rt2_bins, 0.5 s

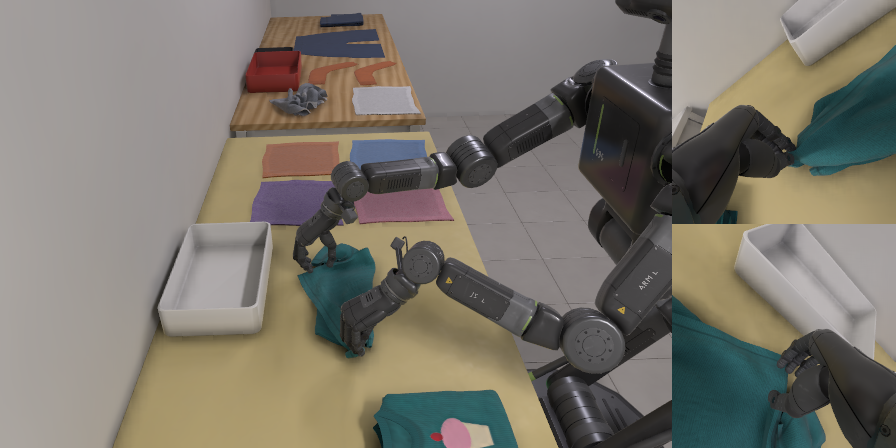R 674 -65 44, -13 -1 -99, 99 10 -13, 32, tips 15 22 124, 21 69 126, 4 70 126, -13 70 122, -27 72 109. L 595 191 42, 7 1 -100, -99 -14 -7, 0, tips 14 -42 125, 23 -54 127, 3 -48 125, -13 -47 122, -27 -49 109. Base. Camera 634 998 823, 0 -85 -53, -100 2 -3

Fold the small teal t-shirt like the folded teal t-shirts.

0 136 126 129 130 114 157 222 128 133 126 128 123 127 128 125 127 128 126 128 128 126 128 128 128 128 128 128 128 255 128 128 128 128 128 128 128 128 128 128 128 128 128 128 128 128 128 128
